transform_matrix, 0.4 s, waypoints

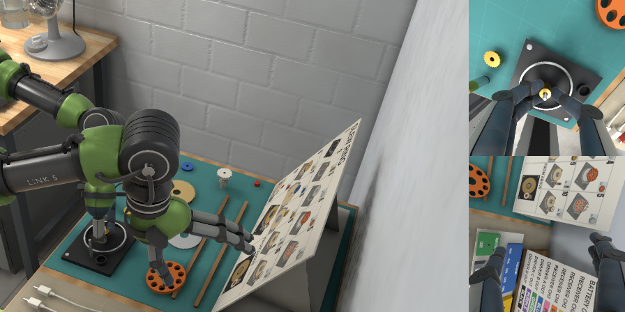R 639 -48 234, 59 19 -78, 75 23 62, 126, tips 0 -75 146, 12 74 147, -12 74 147. L 386 118 32, 0 2 -100, 26 -97 -2, 8, tips 0 13 146, 12 -13 147, -12 -10 146. Camera 736 -551 854, -11 77 -62, 97 23 11
right matrix: -0.303 0.746 0.593 0.639 0.953 0.234 0.192 -0.048 0.004 0.623 -0.782 0.234; gripper: 0.126; thumb: 0.000 -0.075 0.146; index: 0.012 0.074 0.147; middle: -0.012 0.074 0.147
left matrix: 0.966 0.257 -0.002 0.386 0.257 -0.966 0.021 0.118 0.003 -0.021 -1.000 0.032; gripper: 0.008; thumb: 0.000 0.013 0.146; index: 0.012 -0.013 0.147; middle: -0.012 -0.010 0.146

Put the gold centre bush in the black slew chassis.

right matrix: -0.303 0.746 0.593 0.639 0.953 0.234 0.191 -0.048 0.004 0.623 -0.782 0.234
left matrix: 0.966 0.257 -0.002 0.386 0.257 -0.966 0.022 0.118 0.004 -0.022 -1.000 0.031; gripper: 0.016; thumb: 0.000 0.018 0.146; index: 0.012 -0.018 0.147; middle: -0.012 -0.015 0.147
